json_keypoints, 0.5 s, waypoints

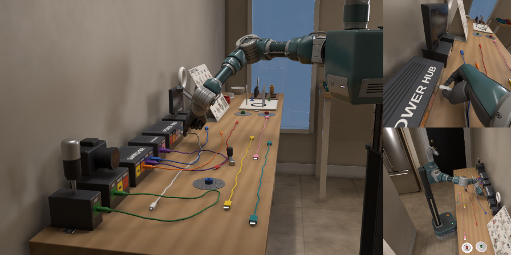R 544 -410 51, 45 -19 -87, -40 -92 0, 0, tips 13 38 123, 16 58 126, 7 45 63, -10 43 56, -22 42 51. Base. Camera 708 1235 454, -11 -97 -23, -99 12 -2
{"arm": {"points": [489.5, -386.7, 156.1, 547.5, -400.9, 51.5, 539.6, -419.3, 51.5], "thumb": [13.0, 38.1, 123.0], "index": [15.8, 58.0, 125.6], "middle": [6.8, 45.2, 62.7], "ring": [-10.0, 43.2, 55.8], "little": [-21.7, 41.6, 50.7]}, "base": [0.0, 0.0, 0.000]}

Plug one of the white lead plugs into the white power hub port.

{"arm": {"points": [497.8, -384.1, 156.6, 556.2, -400.5, 52.5, 546.9, -419.7, 52.5], "thumb": [24.5, 73.2, 103.7], "index": [24.8, 19.9, 103.6], "middle": [6.7, 45.3, 62.7], "ring": [-10.0, 42.9, 55.4], "little": [-21.1, 41.1, 51.3]}, "base": [0.3, 0.6, 0.000]}
